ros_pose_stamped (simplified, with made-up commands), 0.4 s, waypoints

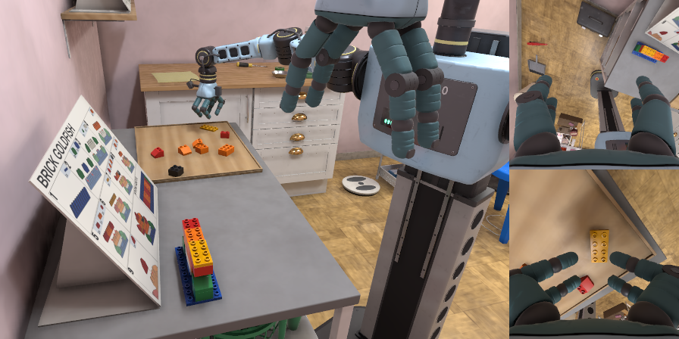R 146 -769 56, 1 2 -100, -91 -42 -2, 36, tips 19 -26 110, 19 26 110, -19 26 110, -19 -26 111. L 559 163 406, 0 0 -100, 0 -100 0, 112, tips 19 66 131, 19 -66 131, -19 -66 131, -19 66 131. Base. Camera 837 367 511, -56 -69 -45, -79 61 4
right_pose: {position: {x: 0.1464, y: -0.7688, z: 0.0564}, orientation: {x: -0.841, y: 0.540, z: 0.002, w: 0.011}}
right_gripper: {position: 0.0358}
right_thumb: {thumb_x: 0.0186, thumb_y: -0.0261, thumb_z: 0.1104}
right_index: {index_x: 0.0186, index_y: 0.0259, index_z: 0.1102}
right_middle: {middle_x: -0.0186, middle_y: 0.0260, middle_z: 0.1104}
right_ring: {ring_x: -0.0186, ring_y: -0.0260, ring_z: 0.1106}
left_pose: {position: {x: 0.5587, y: 0.1632, z: 0.4057}, orientation: {x: -1.000, y: 0.000, z: 0.001, w: 0.001}}
left_gripper: {position: 0.1117}
left_thumb: {thumb_x: 0.0186, thumb_y: 0.0661, thumb_z: 0.1310}
left_index: {index_x: 0.0186, index_y: -0.0661, index_z: 0.1310}
left_middle: {middle_x: -0.0186, middle_y: -0.0661, middle_z: 0.1310}
left_ring: {ring_x: -0.0186, ring_y: 0.0661, ring_z: 0.1310}
base: {forward: 0.0000, left: 0.0000, turn_left: 0.000}

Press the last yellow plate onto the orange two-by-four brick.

right_pose: {position: {x: 0.1403, y: -0.7803, z: 0.0513}, orientation: {x: -0.846, y: 0.533, z: 0.000, w: 0.004}}
right_gripper: {position: 0.0362}
right_thumb: {thumb_x: 0.0186, thumb_y: -0.0270, thumb_z: 0.1104}
right_index: {index_x: 0.0186, index_y: 0.0262, index_z: 0.1103}
right_middle: {middle_x: -0.0186, middle_y: 0.0262, middle_z: 0.1104}
right_ring: {ring_x: -0.0186, ring_y: -0.0257, ring_z: 0.1106}
left_pose: {position: {x: 0.5586, y: 0.1638, z: 0.4058}, orientation: {x: -1.000, y: 0.000, z: 0.001, w: 0.000}}
base: {forward: 0.0000, left: 0.0001, turn_left: 0.000}
